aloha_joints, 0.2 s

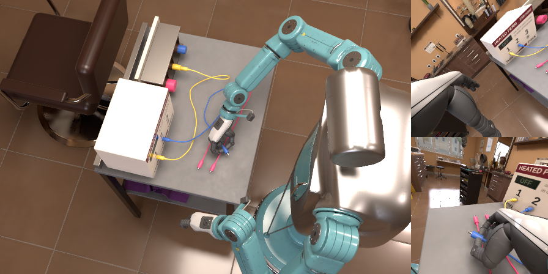R joints 54 42 -90 91 94 -25 -6, 391 -80 19, -33 35 -88, 72 70 0, 0, tips 18 36 106, 18 58 108, 6 43 64. L joints 19 30 -10 144 26 -113 32, 377 242 229, -2 0 -100, -100 0 2, 96, tips 15 12 123, 21 -106 124, 4 -106 125. Torso joints 389. Base. Camera 256 496 1655, 12 -35 -93, -97 -24 -4
[0.325, 0.526, -0.170, 2.509, 0.448, -1.977, 0.562, 1.00, 0.015, 0.012, 0.123, 0.021, -0.106, 0.124, 0.004, -0.106, 0.125, 0.949, 0.732, -1.573, 1.582, 1.644, -0.445, -0.100, 0.00, 0.018, 0.036, 0.106, 0.018, 0.058, 0.108, 0.006, 0.043, 0.064, 0.389, 0.000, 0.000, 0.000]

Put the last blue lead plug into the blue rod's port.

[0.327, 0.526, -0.170, 2.509, 0.449, -1.979, 0.562, 1.00, 0.015, 0.012, 0.123, 0.021, -0.106, 0.124, 0.004, -0.106, 0.125, 0.997, 0.834, -1.620, 1.646, 1.561, -0.365, 0.177, 0.00, 0.020, 0.054, 0.095, 0.023, 0.038, 0.095, 0.006, 0.043, 0.062, 0.389, 0.000, 0.000, 0.000]
